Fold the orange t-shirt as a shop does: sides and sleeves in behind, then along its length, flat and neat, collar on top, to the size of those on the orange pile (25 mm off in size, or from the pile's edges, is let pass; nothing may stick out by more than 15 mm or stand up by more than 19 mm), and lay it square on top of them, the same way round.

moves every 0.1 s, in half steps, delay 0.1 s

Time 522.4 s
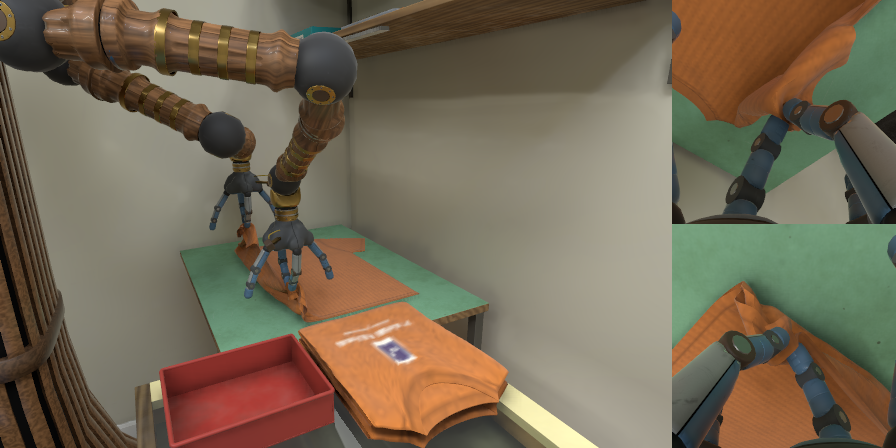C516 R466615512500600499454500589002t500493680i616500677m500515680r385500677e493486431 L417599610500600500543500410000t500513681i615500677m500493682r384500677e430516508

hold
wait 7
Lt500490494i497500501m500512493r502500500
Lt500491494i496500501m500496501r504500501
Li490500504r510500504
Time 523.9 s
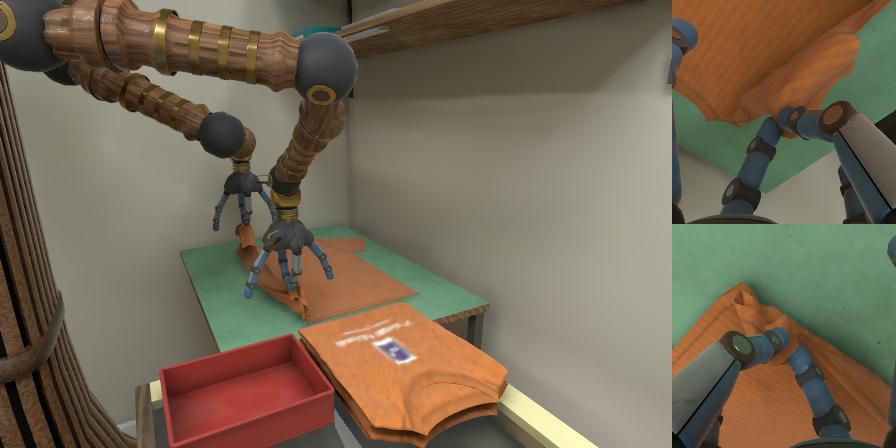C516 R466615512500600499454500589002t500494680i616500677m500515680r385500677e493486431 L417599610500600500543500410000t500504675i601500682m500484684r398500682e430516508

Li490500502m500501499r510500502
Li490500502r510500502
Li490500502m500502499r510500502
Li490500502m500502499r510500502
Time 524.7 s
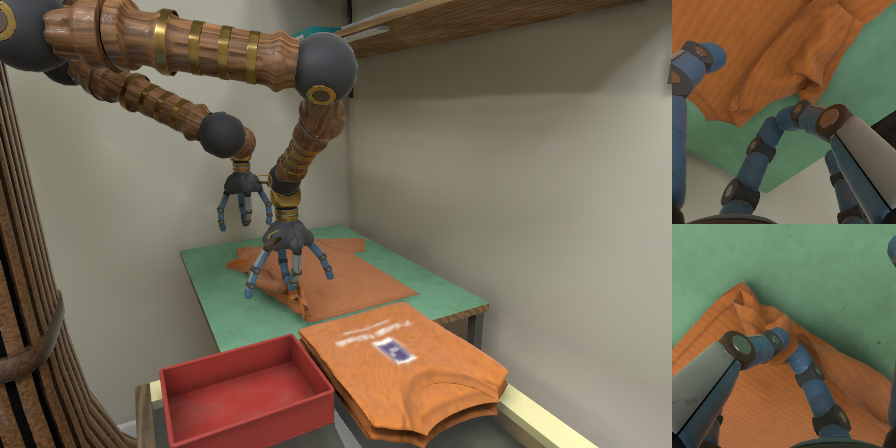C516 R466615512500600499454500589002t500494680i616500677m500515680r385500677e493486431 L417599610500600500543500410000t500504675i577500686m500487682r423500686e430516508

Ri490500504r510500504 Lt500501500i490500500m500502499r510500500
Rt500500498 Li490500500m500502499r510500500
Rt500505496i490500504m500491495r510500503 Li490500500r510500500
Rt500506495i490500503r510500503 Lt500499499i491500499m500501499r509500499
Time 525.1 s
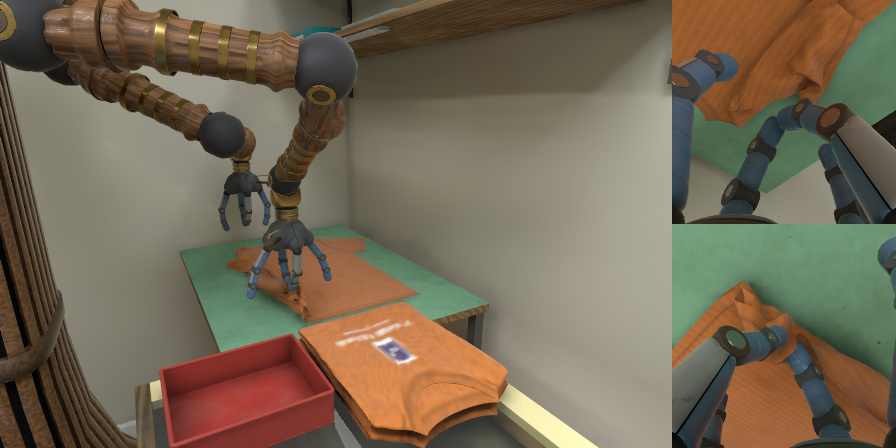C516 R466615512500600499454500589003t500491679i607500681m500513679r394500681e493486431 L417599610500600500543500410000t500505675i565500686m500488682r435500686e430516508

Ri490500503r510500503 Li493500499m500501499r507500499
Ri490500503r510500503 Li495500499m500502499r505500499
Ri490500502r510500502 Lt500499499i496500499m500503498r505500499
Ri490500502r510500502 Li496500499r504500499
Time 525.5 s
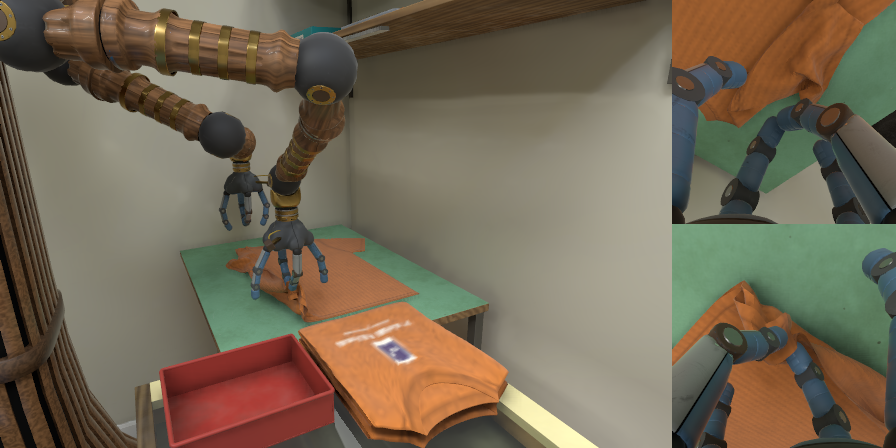C516 R466615512500600499454500589002t500491678i595500684m500513679r407500684e493486431 L417599610500600500543500410000t500505675i557500685m500488681r442500685e430516508

Ri490500502r510500502 Li497500499r503500499
Ri490500502r510500501 Lt500498499i497500499m500503498r503500499
Ri490500501r510500501 Li497500499r503500499
Ri490500501r510500501 Lt500499499i497500499m500504498r503500499
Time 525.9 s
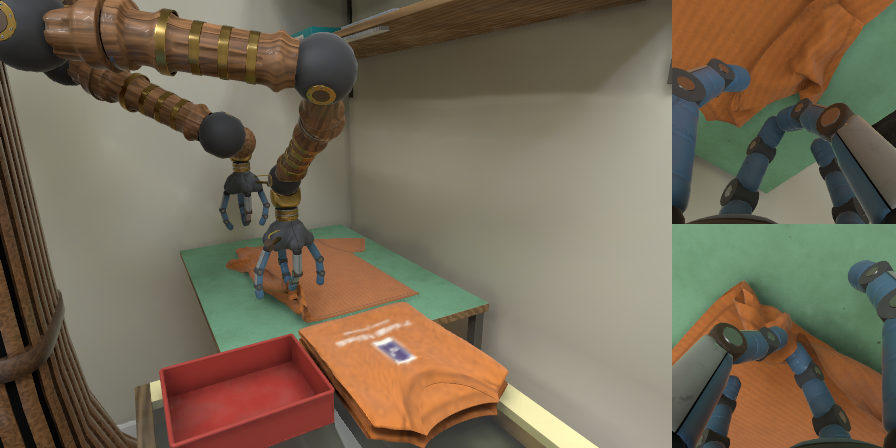C516 R466615512500600499454500589002t500491678i583500686m500513679r419500686e493486431 L417599610500600500543500410000t500504674i554500684m500489680r446500684e430516508

R500500500498500501500i490500501r510500501 L498500501498500501500i497500499m500504497r503500499
R501500502495500507500i490500501r510500500 L503502503495500507500i498500499r502500499
R503500503495500512500t500508495i490500500r510500500 L507502505495500512500i498500499m500504497r502500499
R503500503494500515500i490500500r510500500 L508502506494500515500t500499499i498500499m500506497r502500499
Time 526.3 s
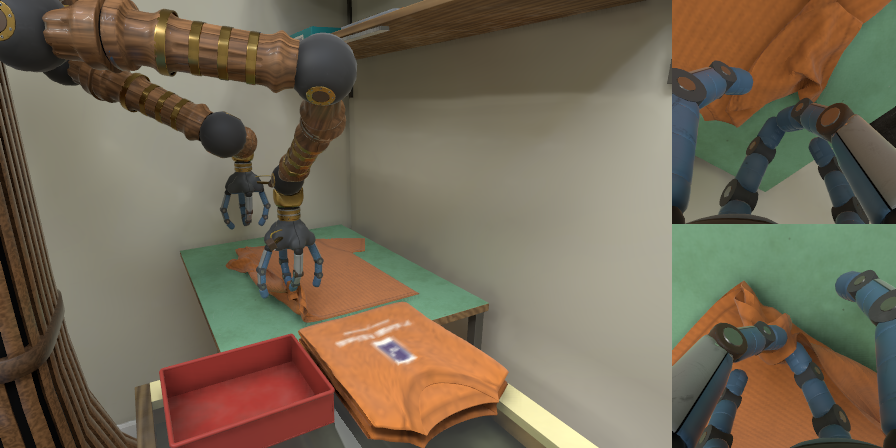C516 R466615512495600497454500589002t500490678i571500687m500512678r431500686e493486431 L418599611495600497543500410000t500504674i550500683m500489679r449500683e430516510

R504500502491500518500t500507496i492500500r510500500e498510510 L509502508491500518500i498500499m500506497r502500499
R504500502490500519500i493500499r508500499 L511502507490500519500i498500499r502500499
R505502503491500520500 L511502507491500520500i498500499r502500499
R505504503489500522500i496500499r504500499 L512502508491500520500i498500498m500505497r502500498
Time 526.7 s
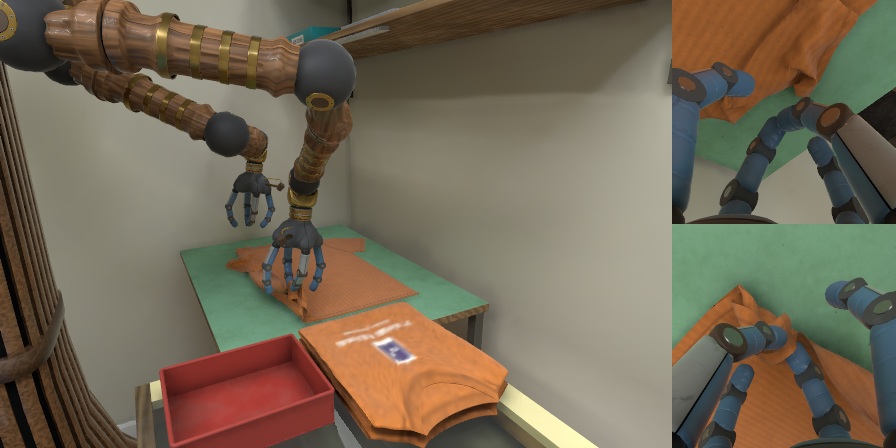C516 R467616512481598490454500589002t500490678i561500686m500512678r441500686e492490433 L420600612481598491543500410000t500505674i548500681m500490679r452500681e431516516

R505502503489500522500i496500499r504500499 L514504507489500522500t500499499
R505502503489500522500 L512504508489500522500i498500498r502500498
R504502502489500522500i497500499r503500499e490528529 L509502508489500522500i498500499r502500499
R503502503489500522500i497500499r503500499 L509502508491500520500t500496498m500505497
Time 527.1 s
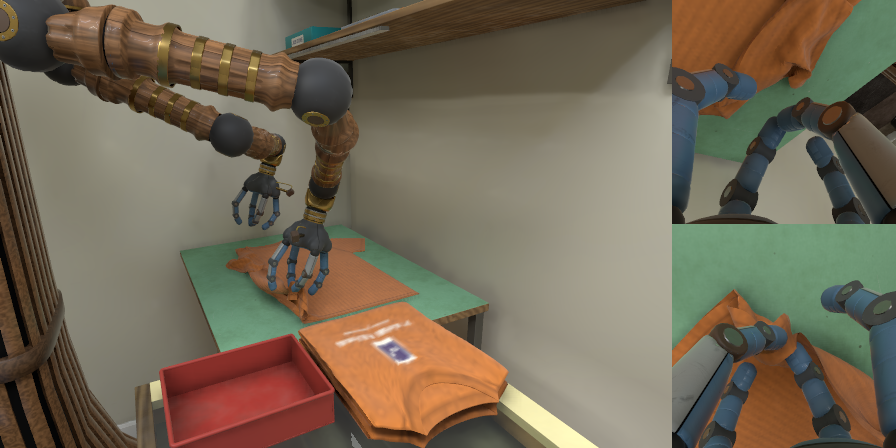C516 R468616513463591482454499589002t500490678i557500685m500512678r445500684e491496437 L423600614463591482543500410000t500505673i545500679m500490679r454500679e432517524

R503502503491500520500i497500499 L509504508491500520500t500495497
R503502500491500518500i497500499r503500499 L509504505491500518500t500496497
R501502502491500515500i497500499 L509502505491498515500m500506496e501496546
R501502502493500514500i497500499r502500499 L507502505493498514500e502496543
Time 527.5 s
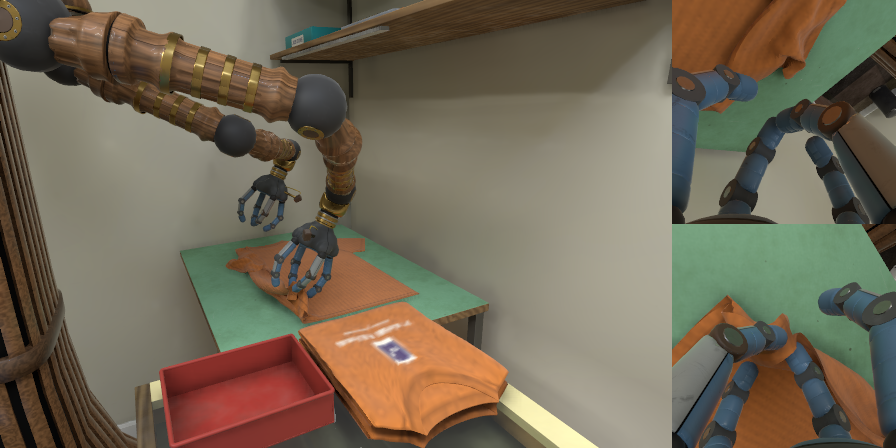C516 R469617513452585477454498589002t500490678i554500684m500512679r448500683e488502442 L425601615452585477543500410000t500504673i545500679m500489679r455500679e432518533

R500502500495500509500i497500499r502500499 L504500502495500509500t500496497m500507496e500498531
R500500500r502500499 L500500500m500507496
Ri498500499r502500499 Lt500496497
Rt500507496i498500499r502500499 Lt500496497
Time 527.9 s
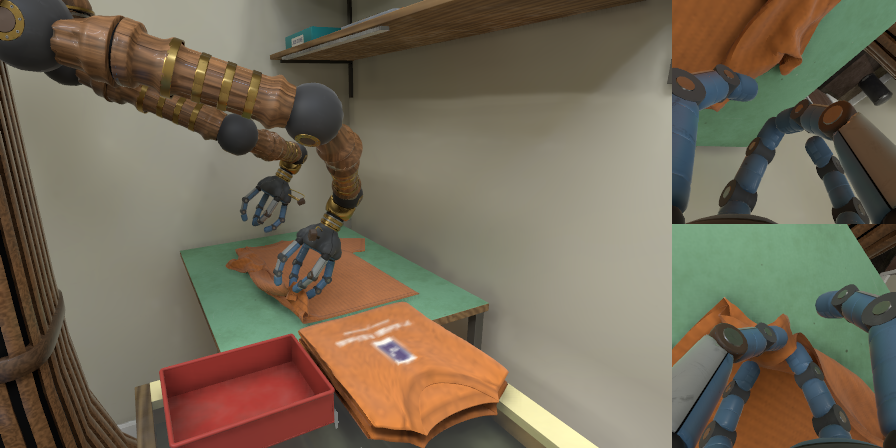C516 R469617513448582475454498589002t500491678i551500683m500513679r450500682e487504444 L426601615448582475543500410000t500503672i545500679m500489679r455500679e432517536

Ri498500499r502500499
Rt500506497i498500499r502500499 Lt500495497
Ri498500499r502500498
Ri498500499 Lt500502502i542500505m500499500r458500505
Ri498500498r502500498 L492502496502500496500t500514507i592500486m500493500r408500486
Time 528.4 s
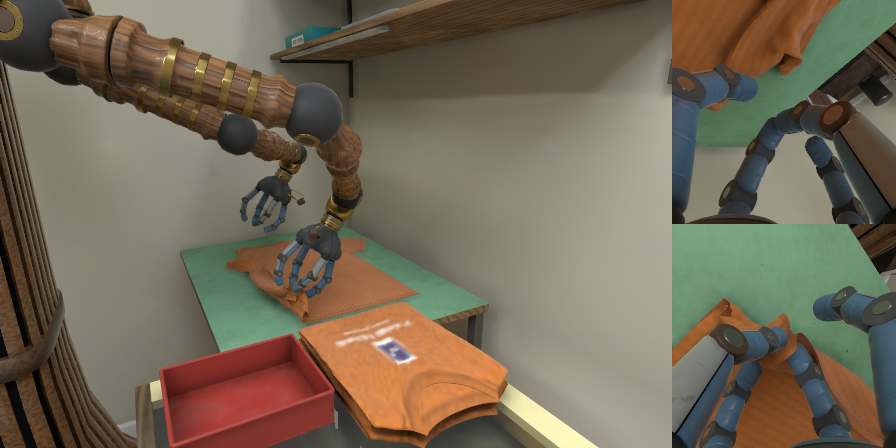C516 R469617513448582475454498589002t500492678i548500681m500514679r454500680e487504444 L426601615448582475543500410000t500503672i553500682m500488679r446500682e432517536

Rt500505497 L485508491504500492500t500520506m500488500r417500483
Ri498500498 L480512488505500488500t500521504i549500481m500484500r452500481
Ri498500499 L477512485507500486500t500515501i516500490m500487500r483500489
Rm500492496 L476512486507500486500t500509502i513500489r486500489
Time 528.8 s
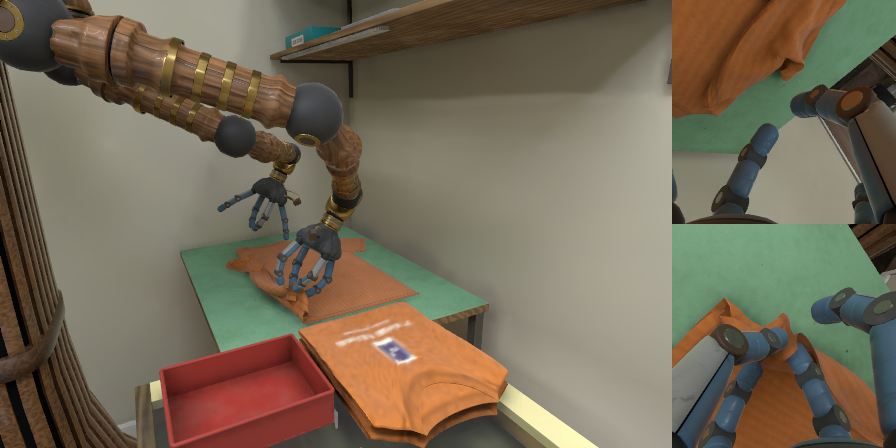C516 R469617513448582475454498589002t500492678i545500679m500514679r455500679e487504444 L422604613456587479543500410035t500528679i637500665m500473678r363500665e431519529

L474514485507500486500t500502499
L472518484507500484500t500501500
L470518483509500482500
L470518483509500482500t500501500e494504464
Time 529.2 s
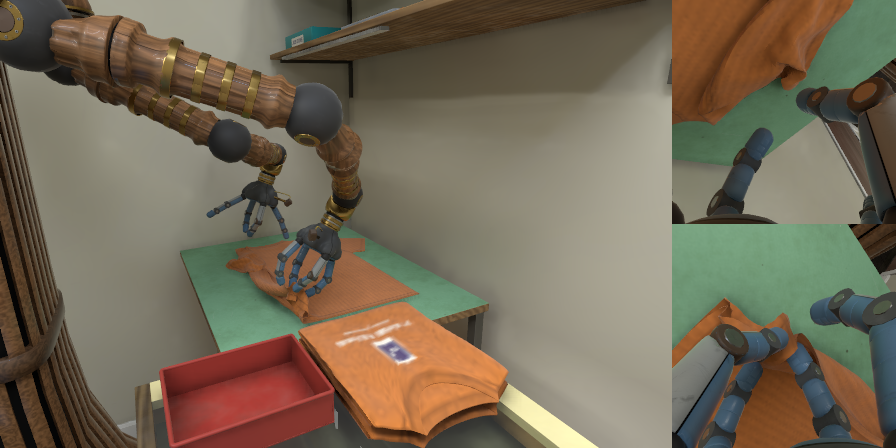C516 R469617513448582475454498589002t500492678i545500679m500514679r455500679e487504444 L417608610466593484543500410039t500530679i645500657m500471678r354500658e429521520

L470518483507500484500
L468520483507500484500i500500501
L468520483509500482500
L469518481509500482500i500500501
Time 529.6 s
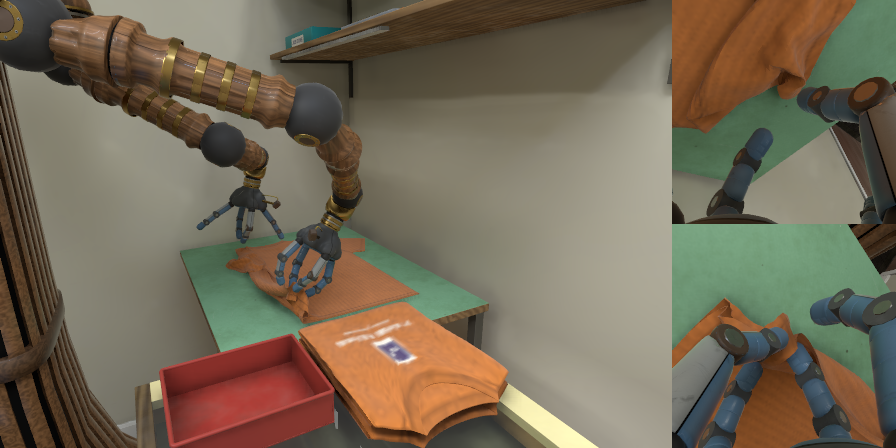C516 R469617513448582475454498589002t500492678i545500679m500514679r455500679e487504444 L411613607479597489543500410040t500530679i647500657m500471678r354500658e427523512

L470518483509500482500
L472518484507500484500
L473518486506500485500i501500499
L476516486507500486500i502500498
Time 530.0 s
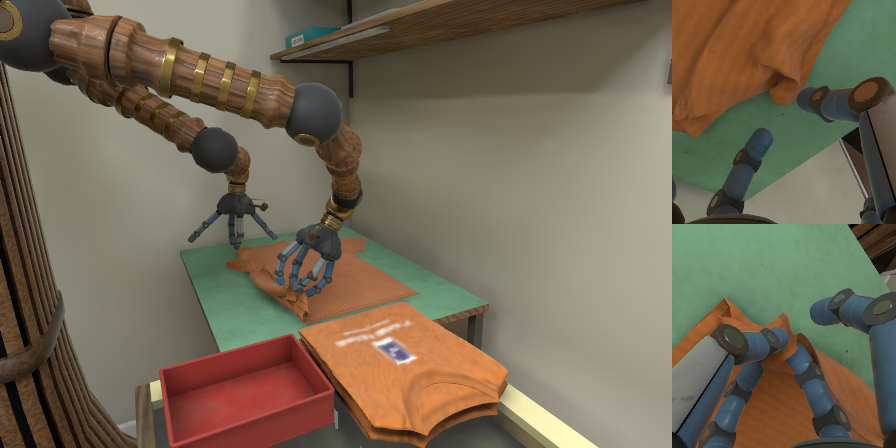C516 R469617513448582475454498589002t500492678i545500679m500514679r455500679e487504444 L406617604491599495543500410040t500530679i644500659m500471678r354500658e424525506

R497498500 L477514488507500486500
L478512489505500488500
L481510490504500492500
L488506495502500496500
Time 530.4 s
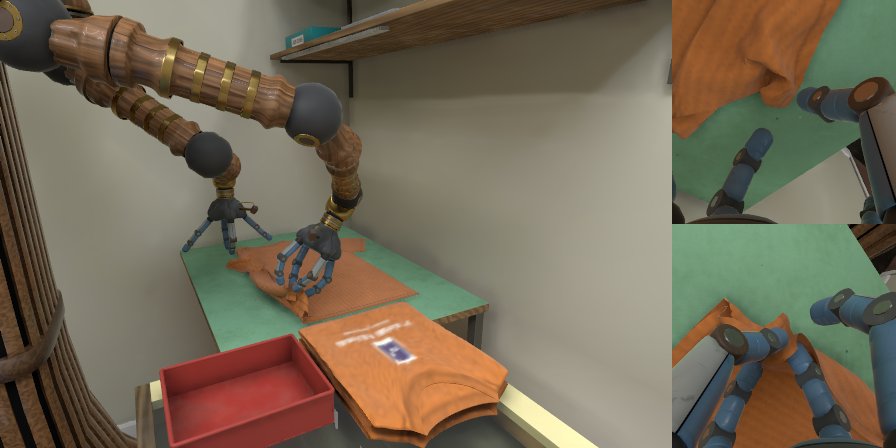C516 R469617513448582475454498589002t500492678i545500679m500514679r455500679e487504444 L402620601500600500543500410040t500530679i644500659m500471678r354500658e422527502

hold
hold
hold
L498508501
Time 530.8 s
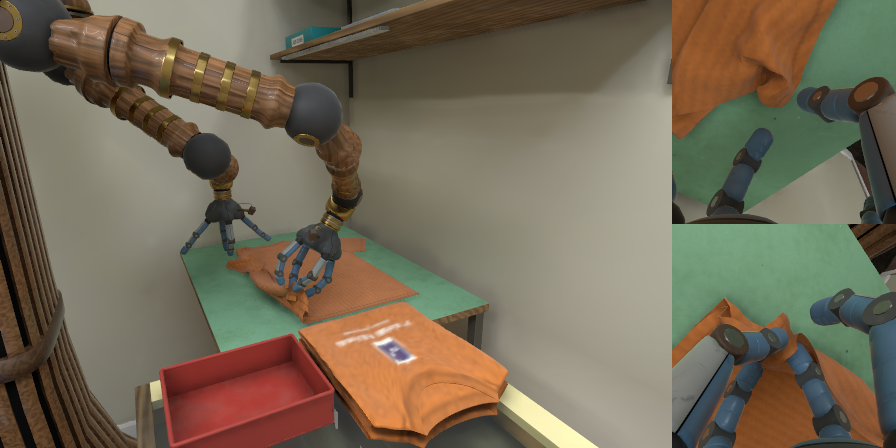C516 R469617513448582475454498589002t500492678i545500679m500514679r455500679e487504444 L402620601500600500543500410040t500530679i644500659m500471678r354500658e421528502

L500520503
L499530506
L499534506
L499534506
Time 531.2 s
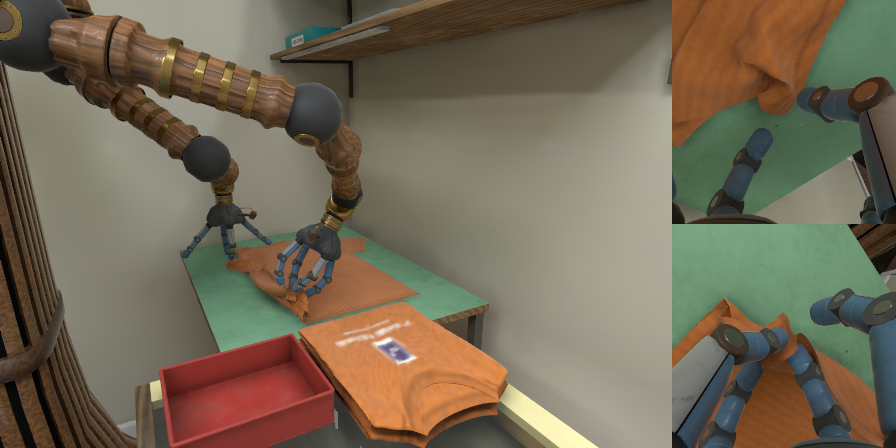C516 R469617513448582475454498589002t500492678i545500679m500514679r455500679e487504444 L402626602500600500543500410040t500530679i644500659m500471678r354500658e420530503

L499534506
L499530506e497508513
L500524503e499504511
L498512501
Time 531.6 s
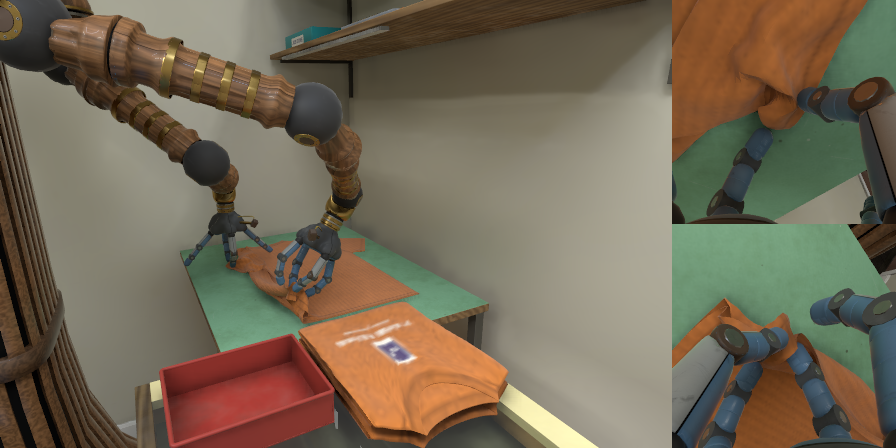C516 R469617513448582475454498589002t500492678i545500679m500514679r455500679e487504444 L402633603500600500543500410040t500530679i644500659m500471678r354500658e419532506

hold
hold
Lt500498500i502500498m500502500
Lt500496500m500504500
Lt500496500
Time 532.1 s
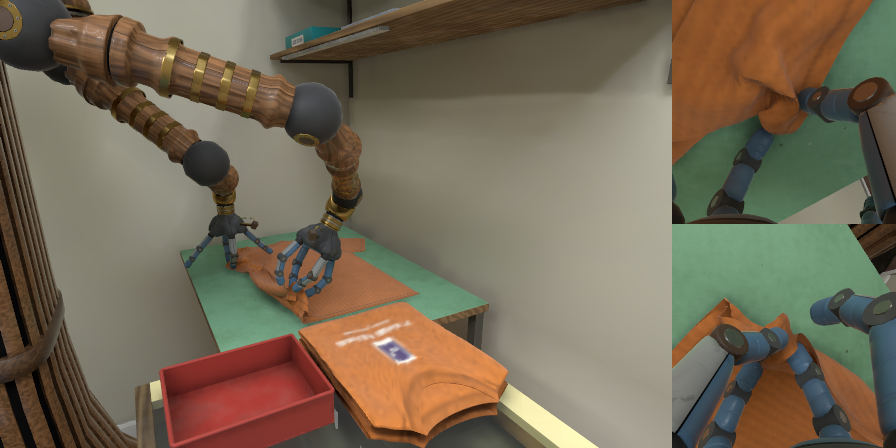C516 R469617513448582475454498589002t500492678i545500679m500514679r455500679e487504444 L402633603500600500543500410036t500528679i643500660m500472678r354500658e419532506

Lt500496500m500504500
Lt500496500m500504500
Lt500496500m500504500
Lt500495500m500504500
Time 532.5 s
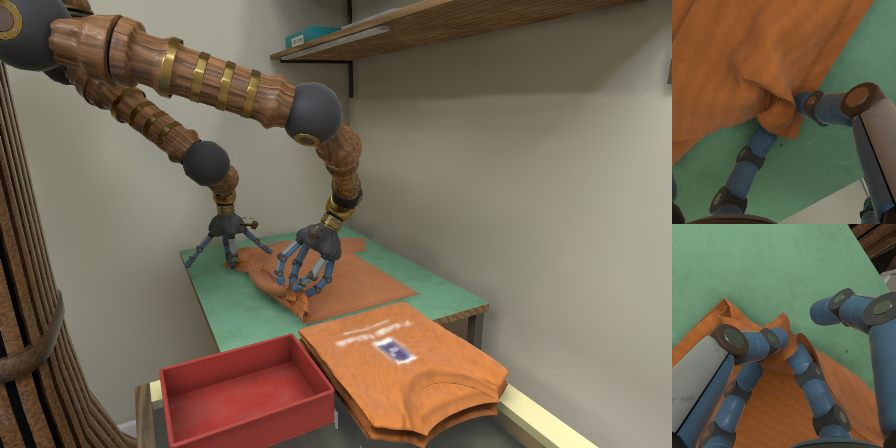C516 R469617513448582475454498589002t500492678i545500679m500514679r455500679e487504444 L402633603500600500543500410026t500523679i643500660m500477679r354500658e419532506

Lt500495500m500504500
Lt500495500m500505500
Lt500495500m500505500
Lt500495500m500505500
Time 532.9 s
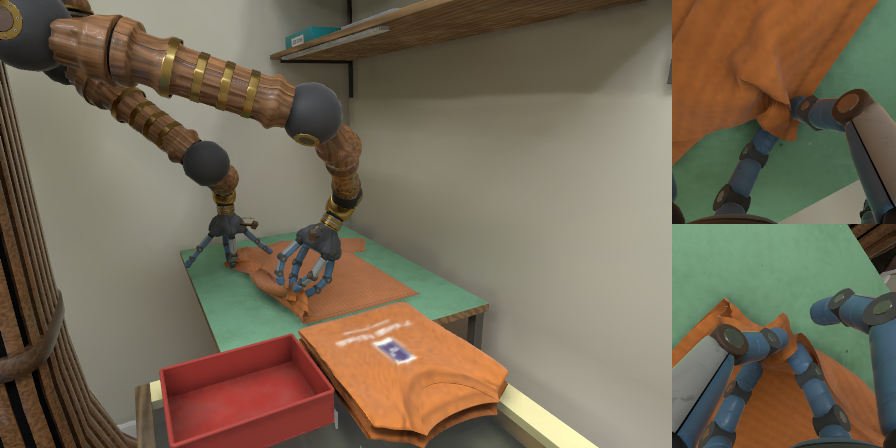C516 R469617513448582475454498589002t500492678i545500679m500514679r455500679e487504444 L402633603500600500543500410015t500517679i643500660m500482679r354500658e419532506

Lt500495500m500505500
Lt500495500m500505500
Lt500495500m500505500
Lt500495500m500506500
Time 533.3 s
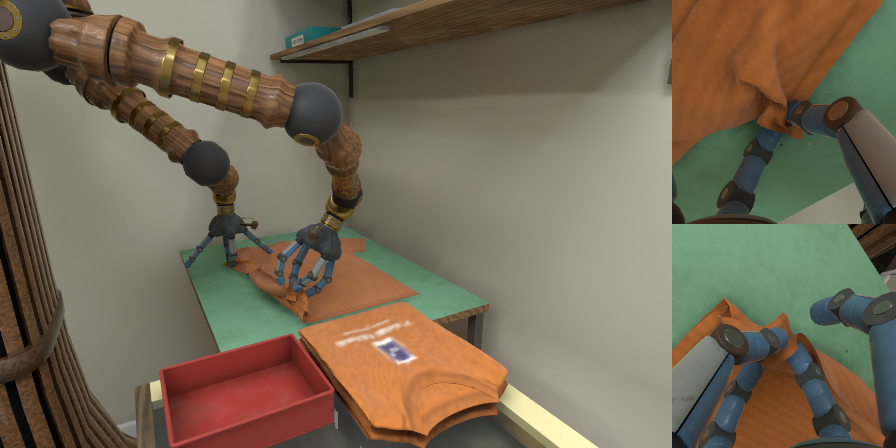C516 R469617513448582475454498589002t500492678i545500679m500514679r455500679e487504444 L402633603500600500543500410004t500511679i643500660m500487680r354500658e419532506

Lt500494500m500506500
Lt500494499m500508500
Lt500496499m500509500
Lt500490494i502500498m500514492r502500502
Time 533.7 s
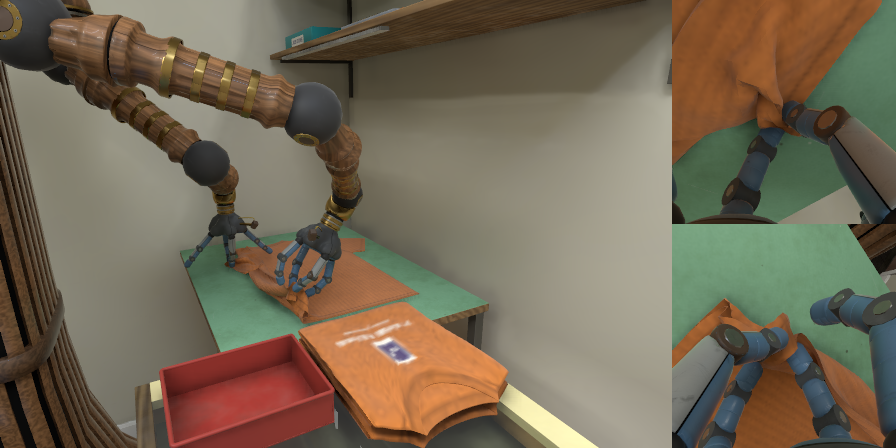C516 R469617513448582475454498589002t500492678i545500679m500514679r455500679e487504444 L402633603500600500543500410001t500511682i643500660m500490683r354500658e419532505

Lt500482490i498500502m500522486r507500506
Lt500477486i494500505m500529480
Li492500506r508500506
Li492500506m500530481r508500506
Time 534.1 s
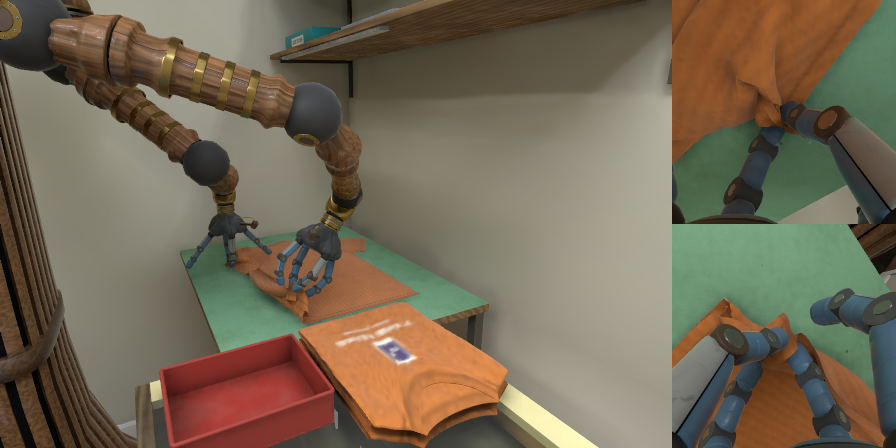C516 R469617513448582475454498589002t500492678i545500679m500514679r455500679e487504444 L402633603500600500543500410000t500509681i637500666m500489682r361500664e419532505

Li494500504r508500506
Li498500501r508500505
Lr508500505
Li502500498r508500505
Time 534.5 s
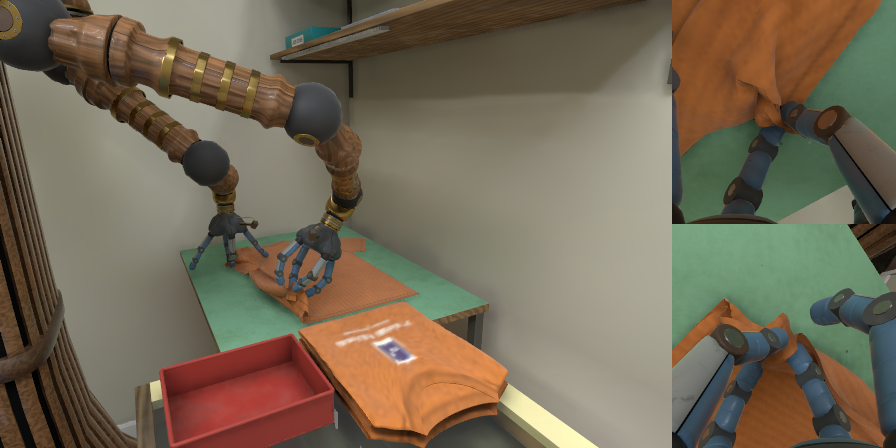C516 R469617513448582475454498589002t500492678i545500679m500514679r455500679e487504444 L402633603500600500543500410000t500509681i625500674m500489682r372500671e419532505

Lr508500505
Lr507500504
hold
hold
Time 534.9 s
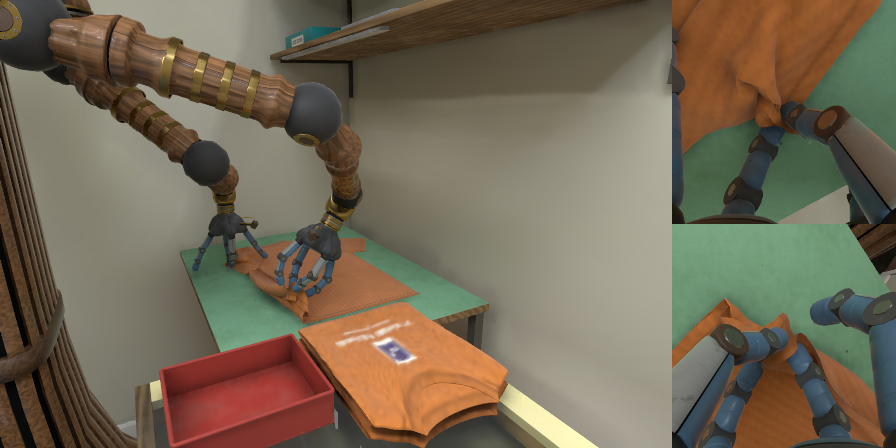C516 R469617513448582475454498589002t500492678i545500679m500514679r455500679e487504444 L402633603500600500543500410000t500509681i623500675m500489682r380500676e419532505

Lr502500501
Li506500496
hold
Lr501500500
Lr501500500
Lr502500500
Lr503500501
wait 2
L498490501
L498476501
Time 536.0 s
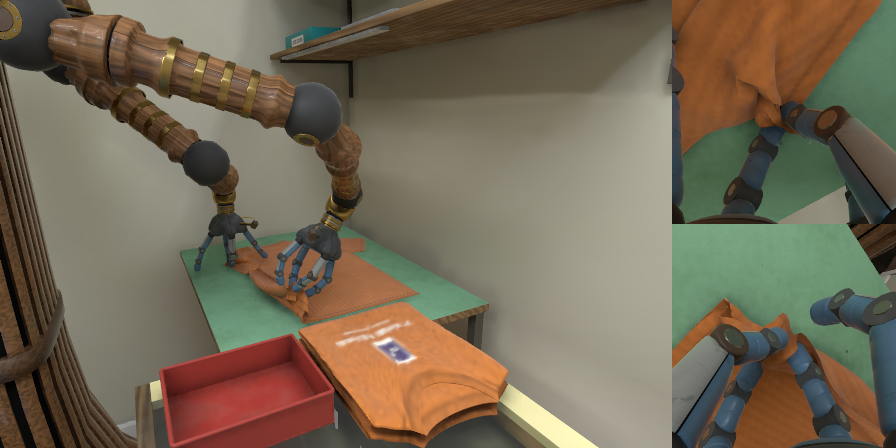C516 R469617513448582475454498589002t500492678i545500679m500514679r455500679e487504444 L402633603500600500543500410000t500509681i624500674m500489682r385500677e419532505

L501464502t500479488
L503460500
L504460502
L504458505
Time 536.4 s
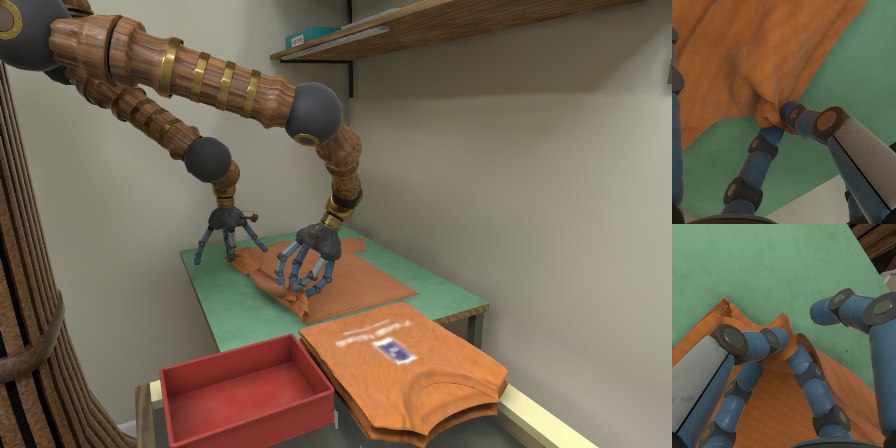C516 R469617513448582475454498589002t500492678i545500679m500514679r455500679e487504444 L403625604500600500543500410000t500508681i624500674m500489683r385500677e421529505

L507456505
L509458505
L511456507498500501500
L512456508497500505500
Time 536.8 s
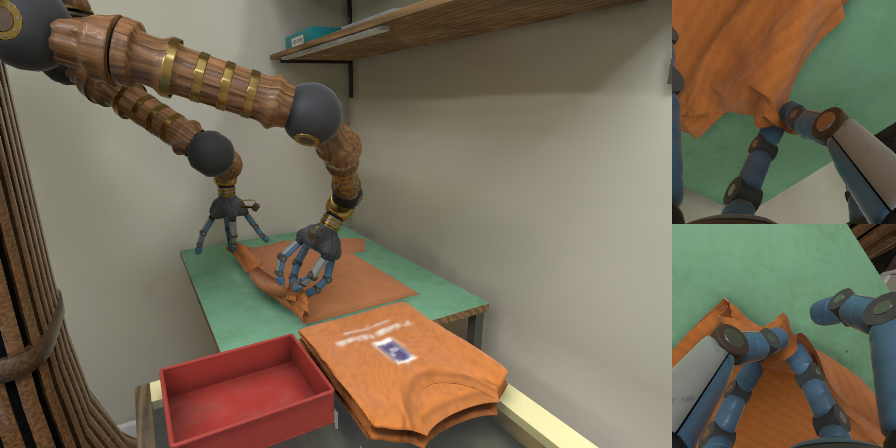C516 R469617513448582475454498589002t500492678i545500679m500514679r455500679e487504444 L405616605500600500543500410000t500508681i624500674m500489683r385500677e424525505

L520454512496500508500
L526452515495500509500
L530454517495500512500
L534458519495500512500
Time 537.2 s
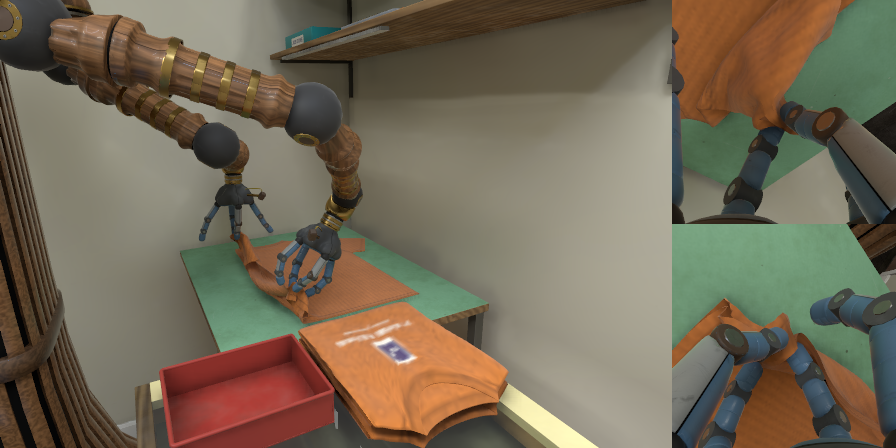C516 R469617513448582475454498589002t500492678i545500679m500514679r455500679e487504444 L410606608494600497543500410000t500508681i624500674m500489683r385500677e428520508

L536466519495500512500e521474532
L536476519495500512500
L538488521493500514500
L536496519493500516500
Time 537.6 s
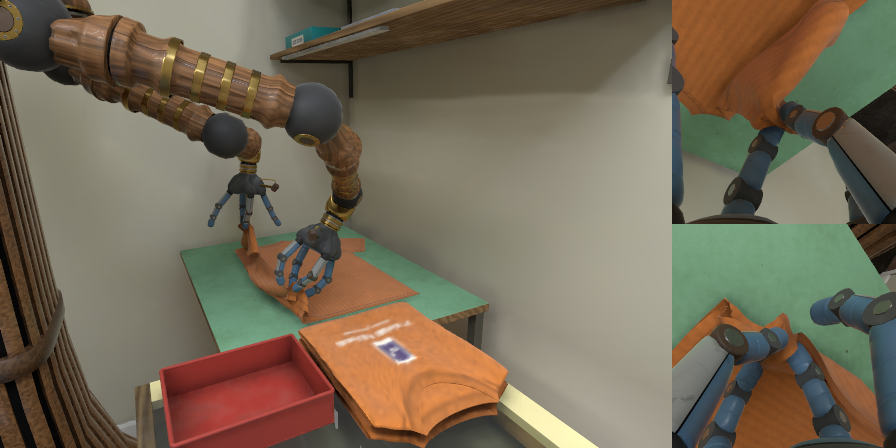C516 R469617513448582475454498589002t500492678i545500679m500514679r455500679e487504444 L418599612484598492543500410000t500508681i624500674m500489683r385500677e431516515

L536500519491500518500
L538500521491500518500
L536502519491500518500
L536502519493500516500
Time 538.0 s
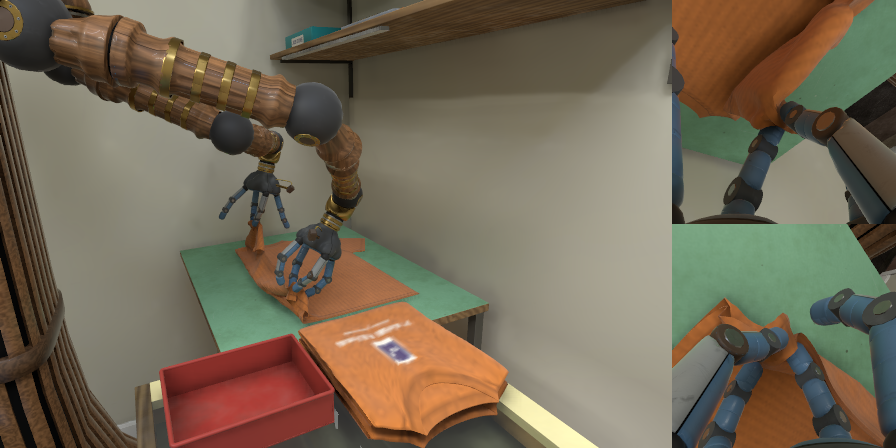C516 R469617513448582475454498589002t500492678i545500679m500514679r455500679e487504444 L426599616470594486543500410000t500508681i624500674m500489683r385500677e433515525

L535502518493500514500
L532504517493500514500
L528504516493500514500e502492563
L524504514495500509500
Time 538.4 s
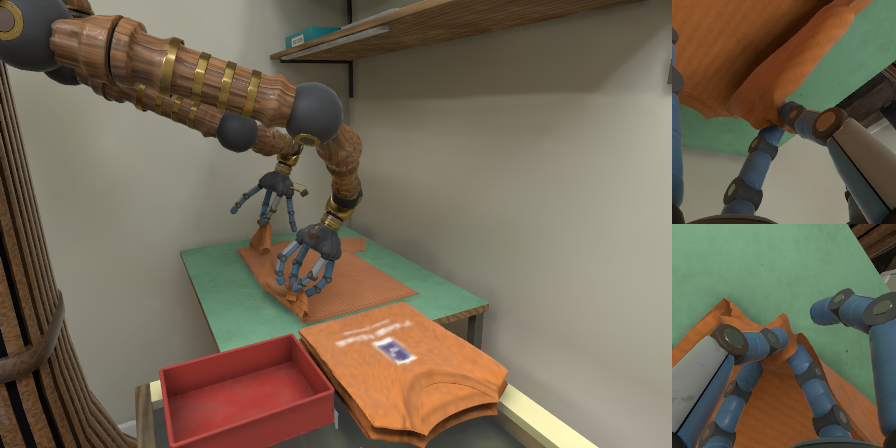C516 R469617513448582475454498589002t500492678i545500679m500514679r455500679e487504444 L433600620458589480543500410000t500508681i624500674m500489683r385500677e433515537

L516502507498500504500
hold
hold
hold
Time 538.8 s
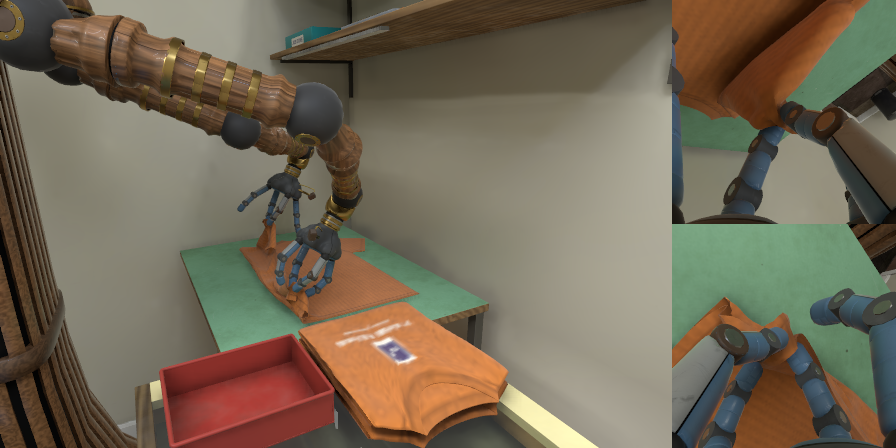C516 R469617513448582475454498589002t500492678i545500679m500514679r455500679e487504444 L436601621455587479543500410000t500508681i624500674m500489683r385500677e433514540

hold
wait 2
L497498500
hold
L499498498498500501500
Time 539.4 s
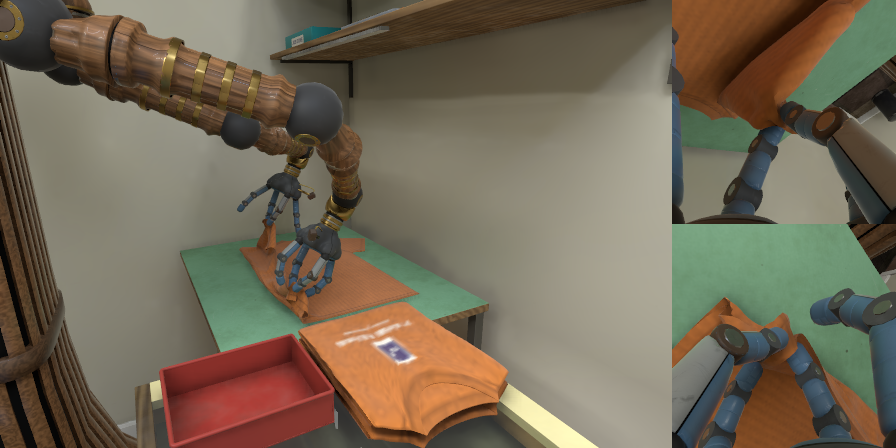C516 R469617513448582475454498589002t500492678i545500679m500514679r455500679e487504444 L436601621455587479543500410000t500508681i624500674m500489683r385500677e433514540

R497498497 L497498497
R498498494 L496498495 B501502500
R497498490 L495498491 B503503500
R495498491 L495500488 B504504500
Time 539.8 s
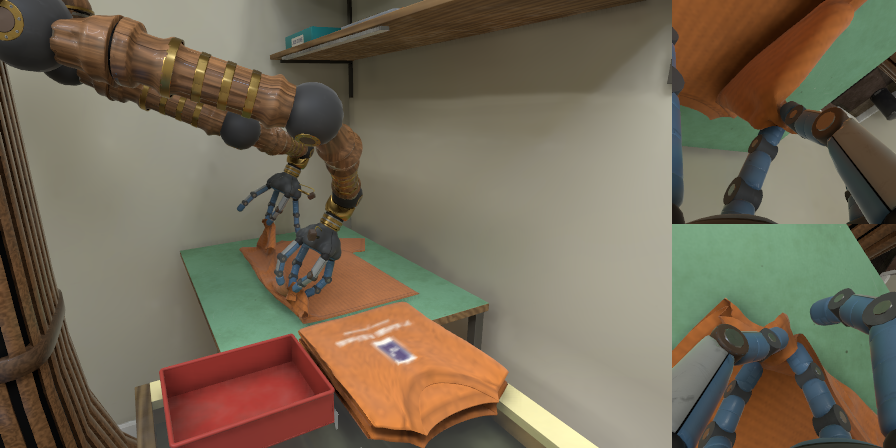C516 R469617513448582475454498589002t500492678i545500679m500514679r455500679e488503444 L436600621455587479543500410000t500508681i624500674m500489683r385500677e433514540

R494500489 L495500488 B504505500
R493500485 L494500487 B505506500
R492498481 L493498482 B506507500
R493498479 L492498478 B507508501
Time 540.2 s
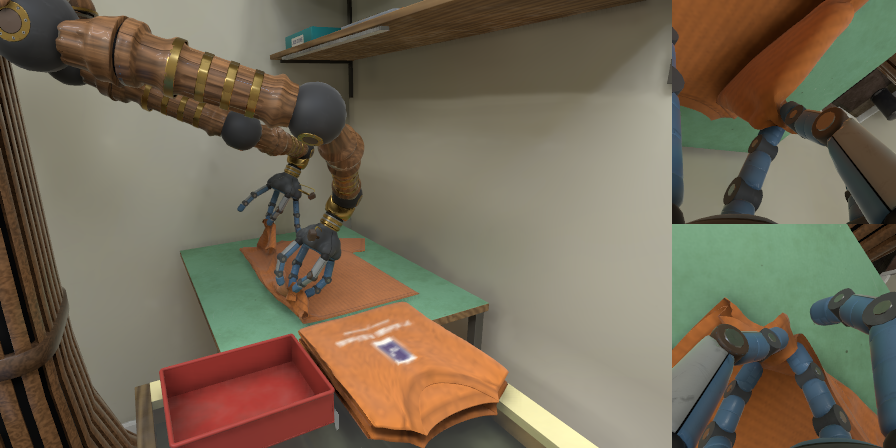C516 R469617513448582475454498589002t500492678i545500679m500514679r455500679e489503444 L437601621455587479543500410000t500508681i624500674m500489683r385500677e434515540

R494498477 L491498476 B507509500
R492498475e504494489 L491498476 B508509500
R491498474e503496485 L492498475 B509510500
R491498474e502500480 L491498474 B509510501
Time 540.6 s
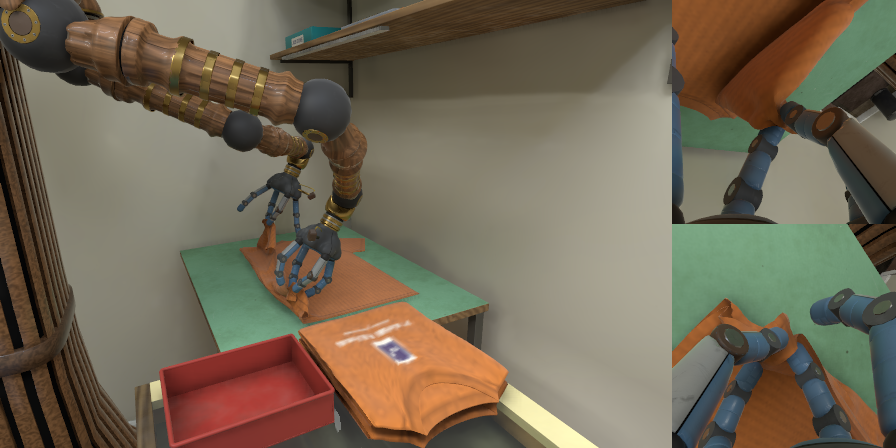C516 R469617513449582475454498589002t500492678i545500679m500514679r455500679e492502444 L436600621455587479543500410000t500508681i624500674m500489683r385500677e435516540

R488500473e501504479 L490500472 B509511500
R489498470e502500480 L489500470 B510512500
R489498470e502498480 L490498469 B511512500
R490498469e502498477 L489498470e499496477 B511512501
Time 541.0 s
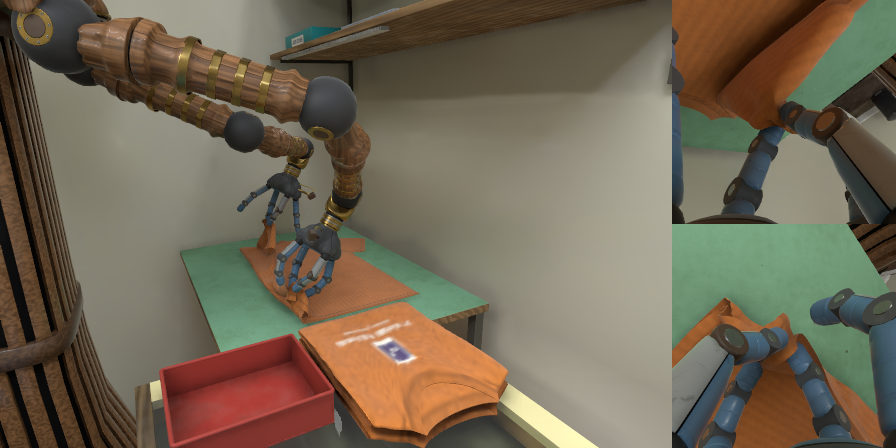C516 R469617513449582475454498589002t500492678i545500679m500514679r455500679e494501445 L436600621455587479543500410000t500508681i624500674m500489683r385500677e436516539

R492498468e501500476 L490500469 B511513501
R490498469e501498476 L490498469 B511513500
R490498469e501498479 L489500468 B511513500
R489498468e499498477 L489498468 B510512501
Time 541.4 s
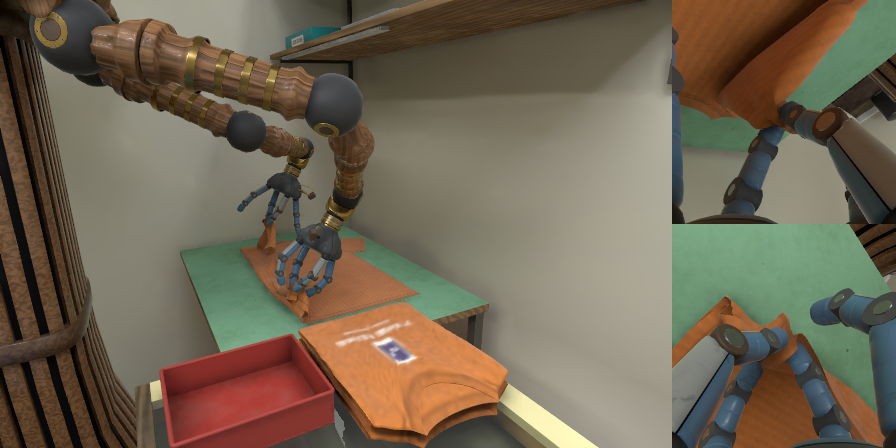C516 R469617514449582475454498589002t500492678i545500679m500514679r455500679e497500446 L436601621455587479543500410000t500508681i624500674m500489683r385500677e437516539

R489498468e499500477 L489498470 B510512500
R487498469e499500477 L490498469 B511512500
R490498469e500498482 L490500469 B511512500
R491500474 L490500472 B510512501
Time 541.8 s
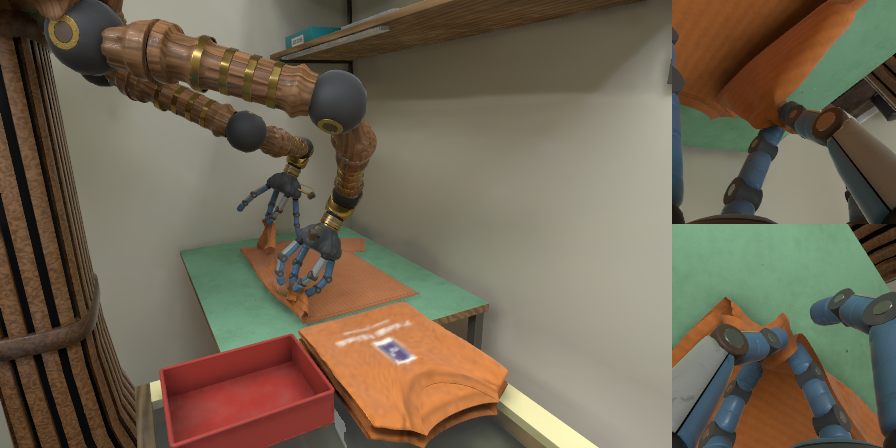C516 R470617513449582475454498589002t500492678i545500679m500514679r455500679e499498446 L436601621455587479543500410000t500508681i624500674m500489683r385500677e438516539

R490498475 L490500475 B509511500
R488496476 L490498475 B509510500
R491498476 L490498475 B508510500
R494500477 L492498478 B507509501
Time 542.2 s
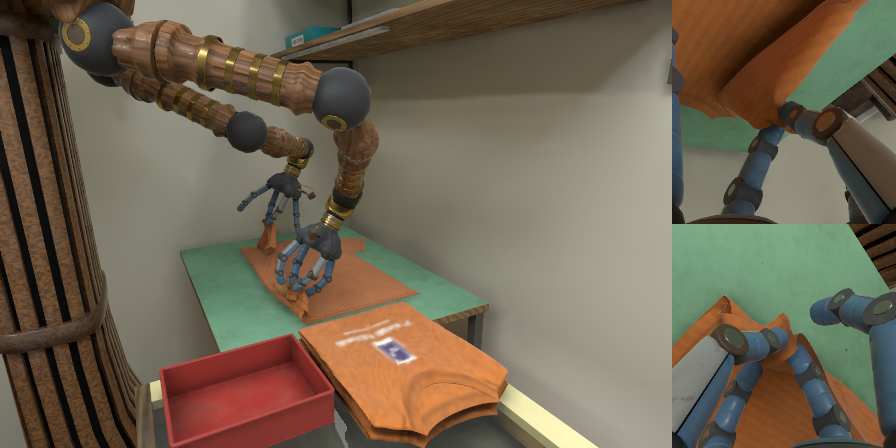C516 R469617514449582475454498589002t500492678i545500679m500514679r455500679e500498447 L436600621455587479543500410000t500508681i624500674m500489683r385500677e438516539

R493498479 L493500482 B507508500
R492498484 L493500482 B507507500
R493498485 L494500484 B506507500
R494498487 L493498488 B505506500
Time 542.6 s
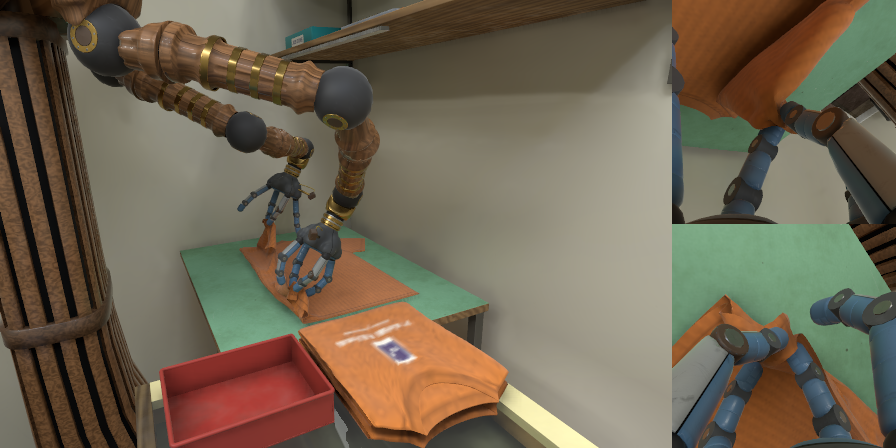C516 R469617514449582475454498589002t500492678i545500679m500514679r455500679e501497448 L436601622455587478543500410000t500508681i624500674m500489683r385500677e438517540

R495498491 L492498491 B504505500
R495498494 L494498492 B503503500
R495498494 L496498495 B502502500
L497498497
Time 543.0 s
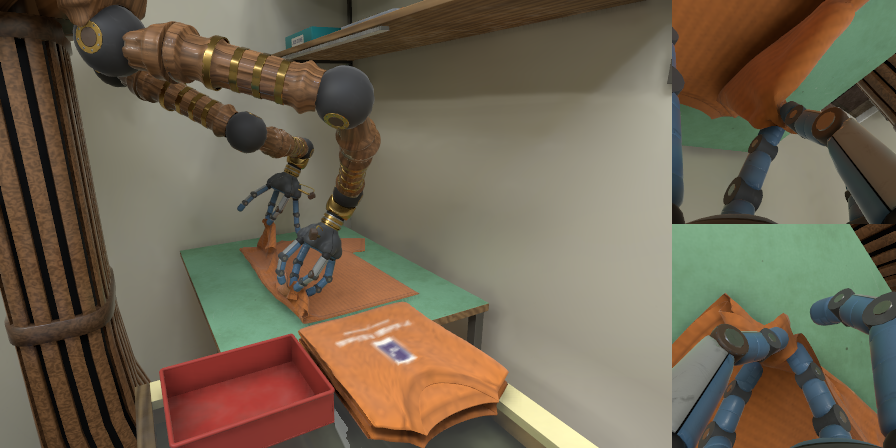C516 R470617514449582475454498589002t500492678i545500679m500514679r455500679e501497448 L436600622455587478543500410000t500508681i624500674m500489683r385500677e437517540

hold
hold
hold
hold
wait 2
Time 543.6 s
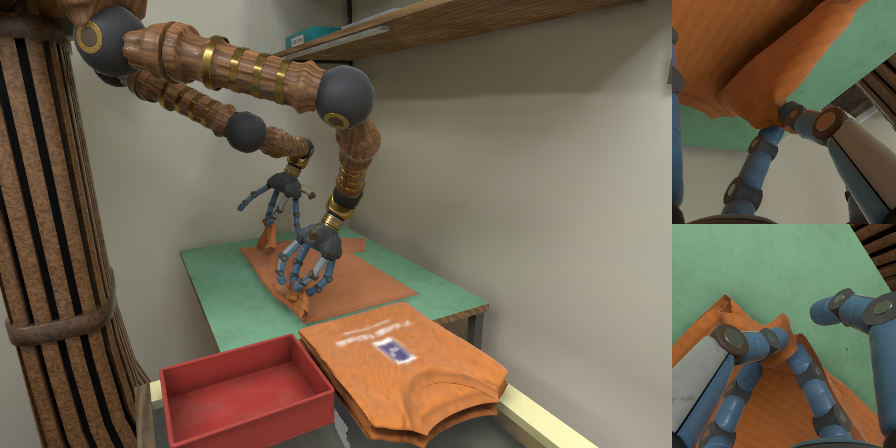C516 R470617514449582475454498589002t500492678i545500679m500514679r455500679e501497448 L436600622455587478543500410000t500508681i624500674m500489683r385500677e438517540

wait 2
R496498498498500501500 L490496498
R493498498497500505500 L485492494498500501500
R492498496496500508500 L481490492498500504500
R492498496496500508500 L478490492497500505500
